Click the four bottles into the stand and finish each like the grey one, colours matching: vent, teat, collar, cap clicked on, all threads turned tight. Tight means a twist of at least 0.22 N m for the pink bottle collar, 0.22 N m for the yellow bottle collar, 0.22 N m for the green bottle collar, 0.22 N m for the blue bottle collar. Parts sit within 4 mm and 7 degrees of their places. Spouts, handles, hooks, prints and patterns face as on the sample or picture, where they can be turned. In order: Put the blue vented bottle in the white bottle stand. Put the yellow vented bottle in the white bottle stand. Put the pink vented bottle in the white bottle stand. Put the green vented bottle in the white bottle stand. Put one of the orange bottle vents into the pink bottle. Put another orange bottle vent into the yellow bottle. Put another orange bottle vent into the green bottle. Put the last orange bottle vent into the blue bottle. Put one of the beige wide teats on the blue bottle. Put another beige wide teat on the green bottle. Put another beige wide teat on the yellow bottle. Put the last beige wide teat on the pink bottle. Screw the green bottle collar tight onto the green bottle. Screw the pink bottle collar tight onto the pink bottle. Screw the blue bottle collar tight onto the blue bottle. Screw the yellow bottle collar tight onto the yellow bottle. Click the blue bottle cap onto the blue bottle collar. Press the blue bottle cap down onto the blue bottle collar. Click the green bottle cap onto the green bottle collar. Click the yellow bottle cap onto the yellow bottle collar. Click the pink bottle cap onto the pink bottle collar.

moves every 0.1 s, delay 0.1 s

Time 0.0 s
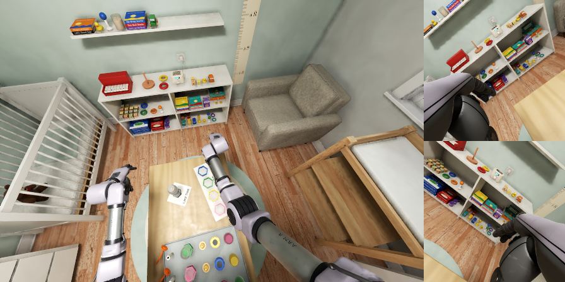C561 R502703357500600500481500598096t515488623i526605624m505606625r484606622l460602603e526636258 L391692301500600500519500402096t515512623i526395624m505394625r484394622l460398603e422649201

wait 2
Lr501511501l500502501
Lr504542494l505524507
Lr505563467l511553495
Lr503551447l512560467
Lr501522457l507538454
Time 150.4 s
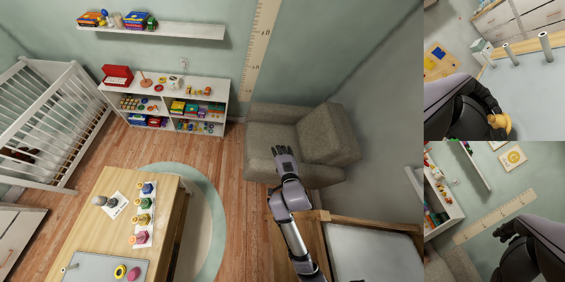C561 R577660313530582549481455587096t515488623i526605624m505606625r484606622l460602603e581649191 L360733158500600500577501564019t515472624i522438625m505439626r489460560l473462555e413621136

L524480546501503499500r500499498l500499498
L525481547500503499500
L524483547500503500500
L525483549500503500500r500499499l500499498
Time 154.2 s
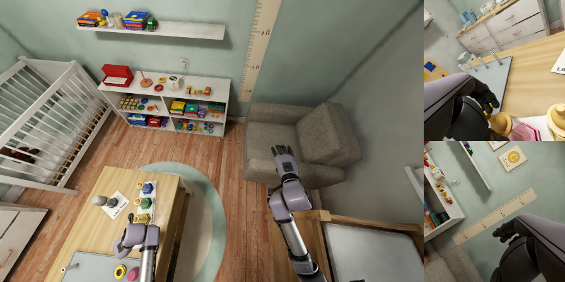C561 R577660313530582549481455587096t515488623i526605624m505606625r484606622l460602603e581649191 L396717228499600500585501553053t515488624i523420626m505420626r489460563l473461557e447651167

Lt500504500l500501502
hold
Lt500499500l500500501
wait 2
L500497499
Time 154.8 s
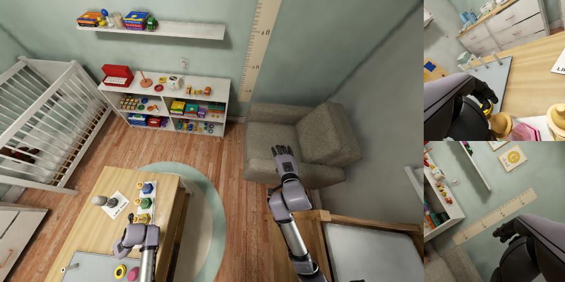C561 R577660313530582549481455587096t515488623i526605624m505606625r484606622l460602603e581649191 L396717228499600500585501553066t515494624i524413626m505413626r489460566l473462560e447651167

L500486498
L498475493500499500500
L494475477500497500500
L490481460500496500500
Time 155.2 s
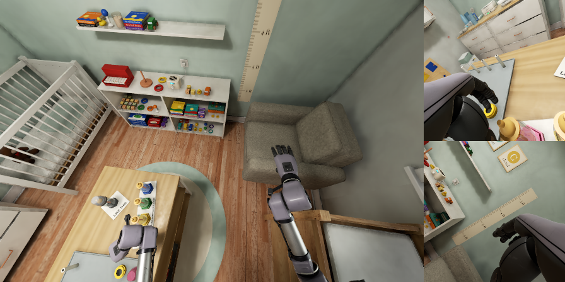C561 R577660313530582549481455587096t515488623i526605624m505606625r484606622l460602603e581649191 L395710226499600500584501554066t515494624i524413626m505413626r489460566l473462560e446650165

L487492449499496499500
L487501448500496499500
L487507448500496500500
L487510448500496500500
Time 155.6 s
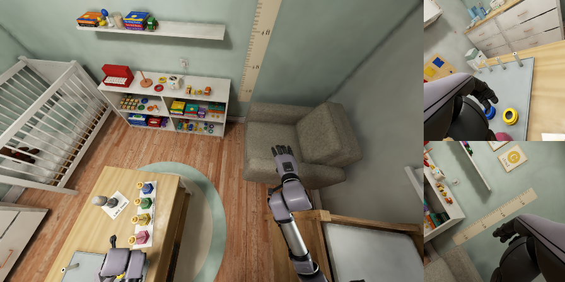C561 R577660313529582549481455587096t515488623i526605624m505606625r484606622l460602603e581649191 L389708202499600500580501560066t515494624i524413626m505413626r489460566l473462560e432636142

L487512449500496500500
L487513449500495500500
L487515450500495500500
L487516450500496500500
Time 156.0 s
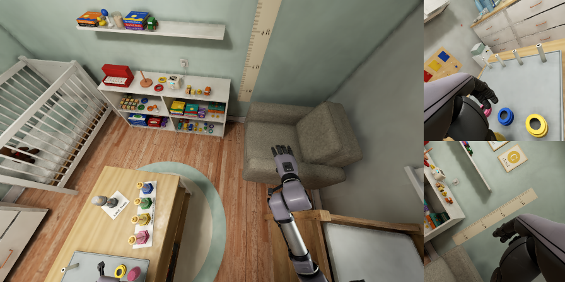C561 R577660313530582549481455587096t515488623i526605624m505606625r484606622l460602603e581649191 L384714180499600500576500565066t515494624i524413626m505413626r489460566l473462560e422621131

L487516450499496500500
L488517450499496499500
L488518451500496500500
L488518451500496500500
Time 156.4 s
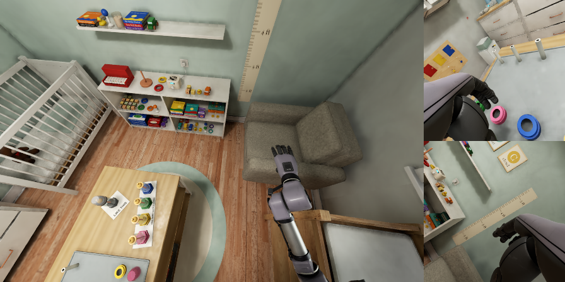C561 R577660313530582549481455587096t515488623i526605624m505606625r484606622l460602603e581649191 L379720161500600500572500569066t515494624i524413626m505413626r489460566l473462560e419614127

L488519451500496500500
L487520451500496500500
L488521452500495500500
L488521453500495500500
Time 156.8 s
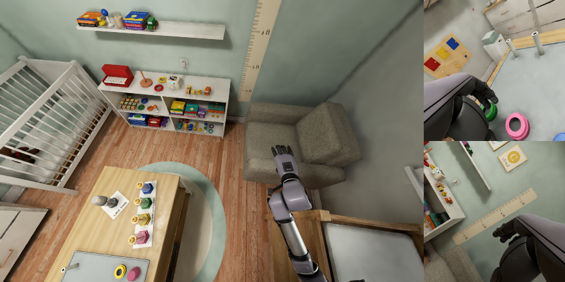C561 R577660313530582549481455587096t515488623i526605624m505606625r484606622l460602603e581649191 L373730138500600500567500574066t515494624i524413626m505413626r489460566l473462560e419612126

L488523453500496500500
L489524454500496500500
L492521464499496500500
L494518474499497500500
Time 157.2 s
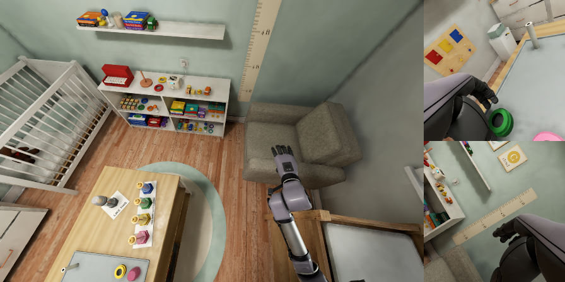C561 R577660313530582549481455587096t515488623i526605624m505606625r484606622l460602603e581649191 L368739121500600501563499578066t515494624i524413626m505413626r489460566l473462560e421618129

L497511486
hold
hold
hold
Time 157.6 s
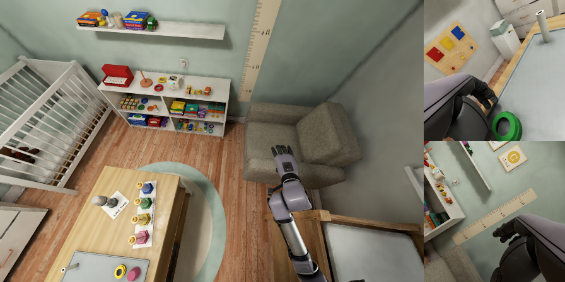C561 R577660313530582549481455587096t515488623i526605624m505606625r484606622l460602603e581649191 L367743116500600500562500579066t515494624i524413626m505413626r489460566l473462560e422624133

L500508500t500498500i500501500m500502500
L501516500t500495500i500504500m500505500
L502517501500500501500t500495500
L501512500t500495500i500504500m500505500
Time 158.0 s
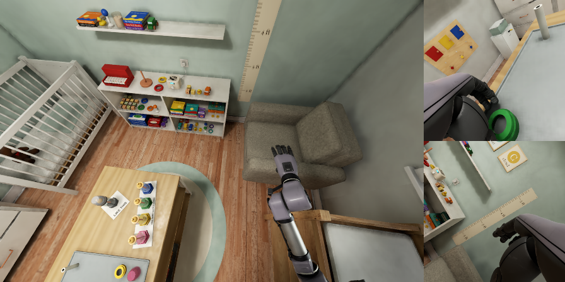C561 R577660313530582549481455587096t515488623i526605624m505606625r484606622l460602603e581649191 L368748116500600500562500579058t515490624i524416626m505417626r489460566l473462560e424629138

L500508499t500496500i500505500m500505500
L500504500t500496500i500505500m500506500
Lt500496500i500505500m500506499
L500500500t500501500i500505500m500501499
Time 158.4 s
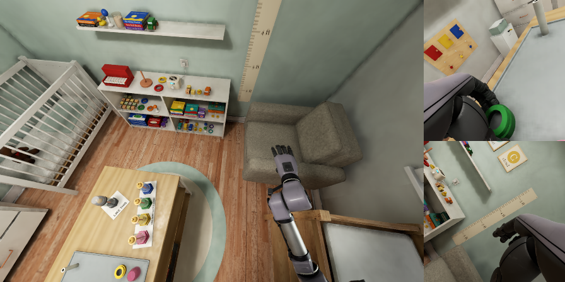C561 R577660313530582549481455587096t515488623i526605624m505606625r484606622l460602603e581649191 L368750116499600500562500579050t515487624i523421626m505422626r489460566l473462560e424632141

Li500505500
Lt500495500i500501500m500503500
Lt501487499i500503499m500506499r500500498l500500498
Lt501480497i500506499m500509498r500500497
L500498501i499508499l500500497
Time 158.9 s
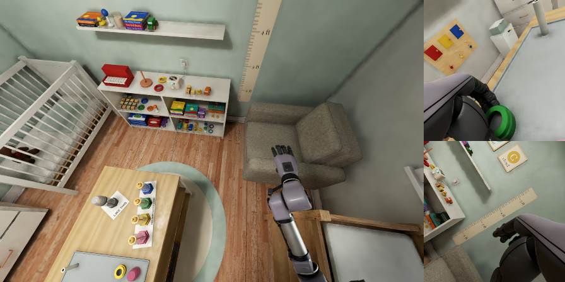C561 R577660313530582549481455587096t515488623i526605624m505606625r484606622l460602603e581649191 L368750116499600500562500579048t515486624i523422625m505423625r489460565l473462559e425632141

L500488506t501482497i499509499m500510498r500500497
L501477514r500500497l500500498
L504472528l500500498
L507472543r500500497l500500498
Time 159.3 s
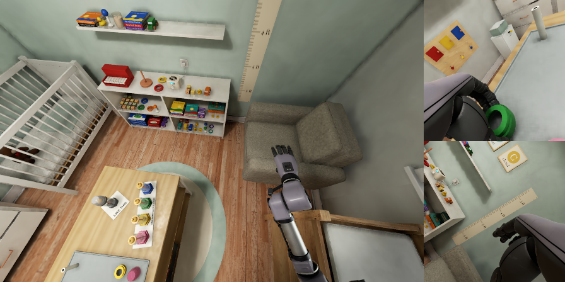C561 R577660313530582549481455587096t515488623i526605624m505606625r484606622l460602603e581649191 L368745118499600500562501579047t515485624i523422625m505423625r489460561l473462556e423626135

L508475551
L507477552r500499497l500499498
L508479553
L508480554
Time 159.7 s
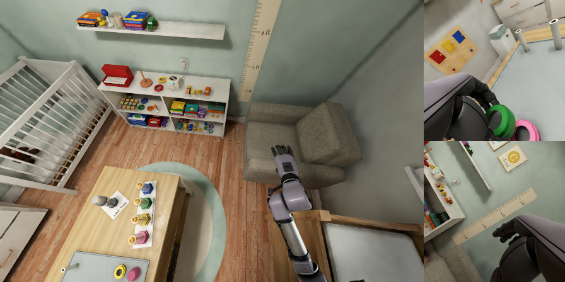C561 R577660313530582549481455587096t515488623i526605624m505606625r484606622l460602603e581649191 L371734138499600500562501579047t515485624i523423625m505423625r489460558l473462554e419617129

L508482554r500499499l500499498
L507483555
L507483555
L507484554r500499499l500499499
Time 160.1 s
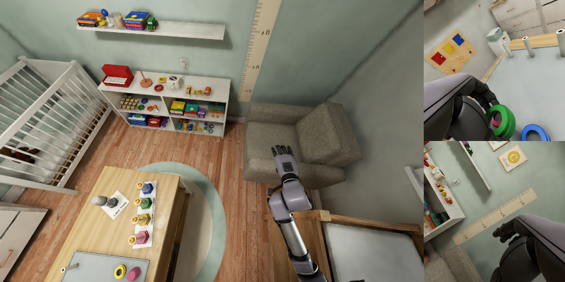C561 R577660313530582549481455587096t515488623i526605624m505606625r484606622l460602603e581649191 L375725163499600500562501579047t515485624i523423625m505423625r488458557l472461551e416619133

L508484555
L508485555
L507485554
L508486555
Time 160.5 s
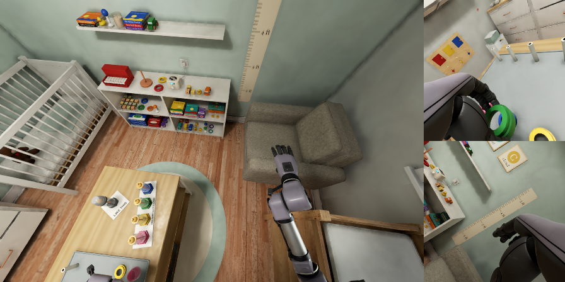C561 R577660313530582549481455587096t515488623i526605624m505606625r484606622l460602603e581649191 L378718186499600500562501579047t515485624i523423625m505423625r488457556l472460551e418630141

L508486555
L508487553
L508487554
L508488554
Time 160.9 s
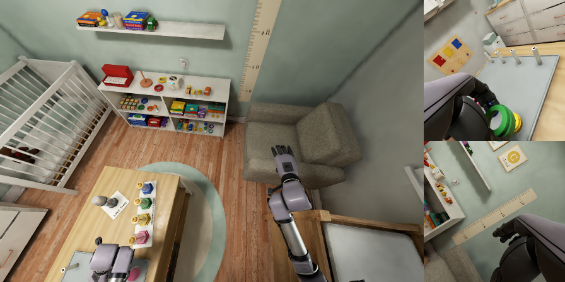C561 R577660313530582549481455587096t515488623i526605624m505606625r484606622l460602603e581649191 L382711210499600500562500579047t515485624i523423625m505423625r488457556l472460551e425643158

L508489555
L508489554
L508489556
L508490556
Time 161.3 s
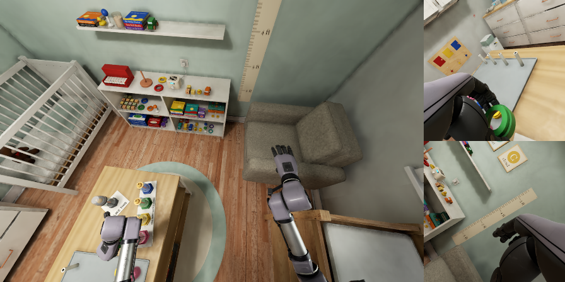C561 R577660313530582549481455587096t515488623i526605624m505606625r484606622l460602603e581649191 L385707230500600500562500579047t515485624i523423625m505423625r488457556l472460551e430651174

L508492555
L508493554
L508495556
L508498554
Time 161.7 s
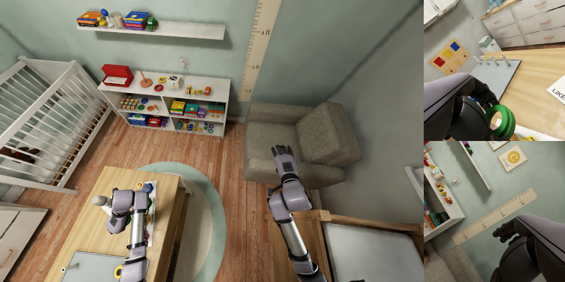C561 R577660313530582549481455587096t515488623i526605624m505606625r484606622l460602603e581649191 L389703257500600500562501579047t515485624i523423625m505423625r488457556l472460551e438654205

L507505543
L505510530
L502508515
L500503505
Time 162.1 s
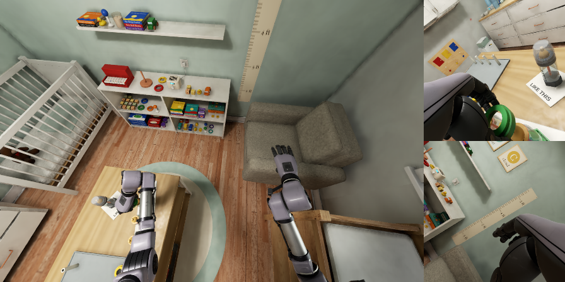C561 R577660313530582549481455587096t515488623i526605624m505606625r484606622l460602603e581649191 L391705272499600499562501579047t515485624i523423625m505423625r488457556l472460551e440652218

hold
hold
L500512500501499499500
L500524501
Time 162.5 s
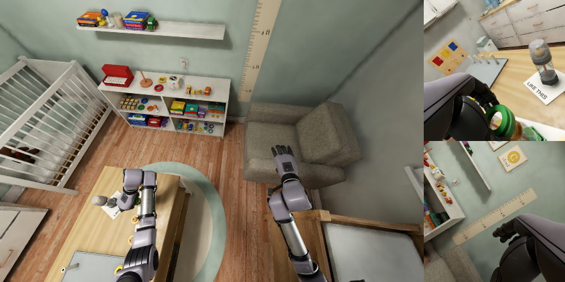C561 R577660313530582549481455587096t515488623i526605624m505606625r484606622l460602603e581649191 L391706274499600500562500579047t515485624i523423625m505423625r488457556l472460551e440652220

L500525501
L500522501
L500518500
L500514500
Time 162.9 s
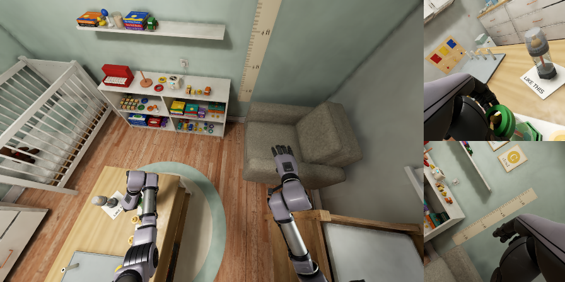C561 R577660313530582549481455587096t515488623i526605624m505606625r484606622l460602603e581649191 L391716274500600500561500579047t515485624i523423625m505423625r488457556l472460551e440651222

L500508500
Lm500511497
hold
hold
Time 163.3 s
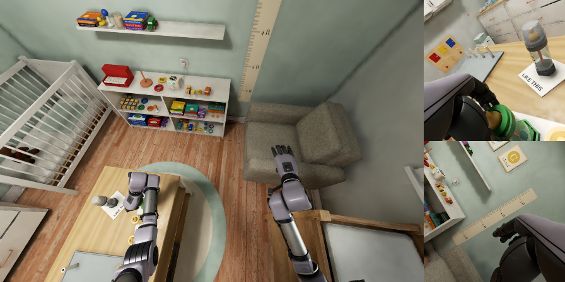C561 R577660313530582549481455587096t515488623i526605624m505606625r484606622l460602603e581649191 L391719274500600500561500579047t515485624i523423625m505423625r488457556l472460551e440651222

L500500500500502500500t501487498i500507499m500508498
L500500500500504500500t501490499i500505499m500507498
L500500500500507500500t501492500i500504500m500506499
L500500500500510500500t500493500i500503500m500504499r500500501l500500501
L500500500500513500500t500494500i500502500r500501502l500501502
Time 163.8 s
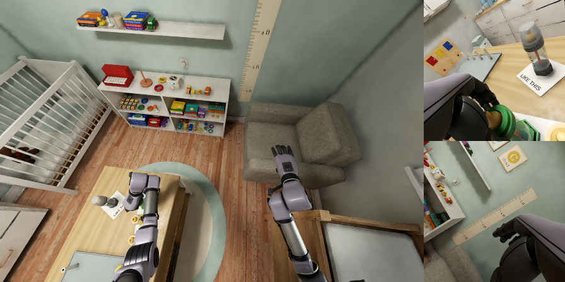C561 R577660313530582549481455587096t515488623i526605624m505606625r484606622l460602603e581649191 L391719274500600500567500574048t516486625i523423625m505424625r488457556l472460551e441652220

L500500501500517500500t500495500m500503500r500501503l500501503
L501500501501522500500t499496500i500501500r500501503
L500500500501526500500r500501503l500501502
L500501500500534500500r500501503l500501502
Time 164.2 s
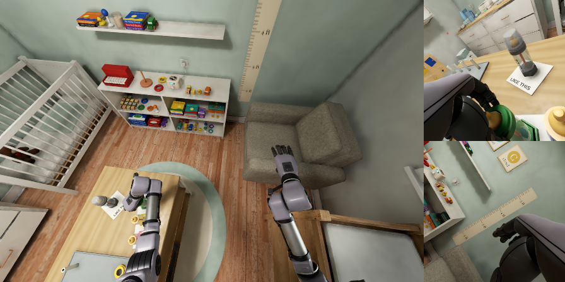C561 R577660313530582549481455587096t515488623i526605624m505606625r484606622l460602603e581649191 L391719274500600500585499553049t515487625i523422626m505423626r488459559l472461554e443654212

L500501501500543501500t500497499m500503499l500501502
L500501500501547501500r500500502
L500501500501548500500l500500501
L501500500501548500500l500500501
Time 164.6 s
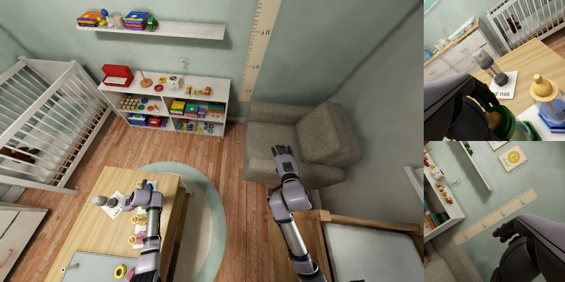C561 R577660313530582549481455587096t515488623i526605624m505606625r484606622l460602603e581649191 L391720274500600500600500492049t515487624i523422626m505423625r489459562l473462556e444656195

L501500501501547500500t500497500r500500501
L500500500501548500500
L500500500500548500500l500500501
L500500500500548500500
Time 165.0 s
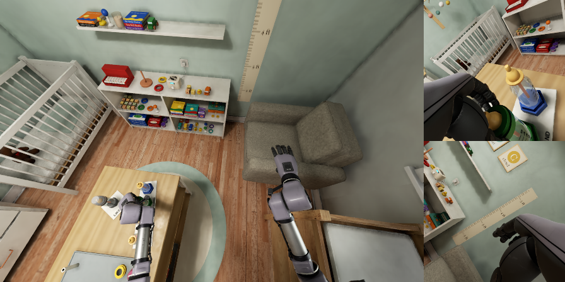C561 R577660313530582549481455587096t515488623i526605624m505606625r484606622l460602603e581649191 L391720274500600500571500430049t515487624i523422626m505423625r489459563l473462557e435653181

L500500500500549500500
L501500500500548499500
L501500500500548499500
L500500500500548499500
